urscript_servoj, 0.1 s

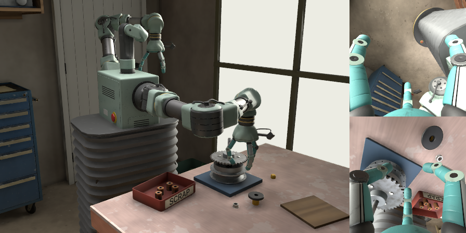R joints 81 98 -77 127 -124 112 -16, 277 -474 129, 0 0 -100, -99 -15 0, 65, tips 0 -41 147, 35 20 147, -35 20 146. L joints -8 136 45 120 -71 108 -73, 290 248 398, 0 0 -100, 0 -100 0, 142, tips 0 82 147, 71 -41 147, -71 -41 147. Torso joints 312. Base. Camera -576 -1396 636, 50 83 -26, 86 -51 0
servoj([1.4062, 1.7118, -1.3521, 2.2201, -2.1574, 1.9567, -0.2757]) # right
rq_move(138) # right
set_thumb([0.000, -0.041, 0.147]) # right
set_index([0.035, 0.020, 0.147]) # right
set_middle([-0.035, 0.020, 0.146]) # right
servoj([-0.1435, 2.3692, 0.7776, 2.0908, -1.2341, 1.8802, -1.2713]) # left
rq_move(0) # left
set_thumb([0.000, 0.082, 0.147]) # left
set_index([0.071, -0.041, 0.147]) # left
set_middle([-0.071, -0.041, 0.147]) # left
set_torso([0.312])
set_base([0.000, 0.000, 0.0000])

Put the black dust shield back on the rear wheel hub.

servoj([1.3526, 1.7866, -1.4075, 2.0795, -2.1333, 1.8210, -0.4239]) # right
set_middle([-0.034, 0.020, 0.146]) # right
servoj([-0.1448, 2.3703, 0.7773, 2.0900, -1.2346, 1.8797, -1.2717]) # left
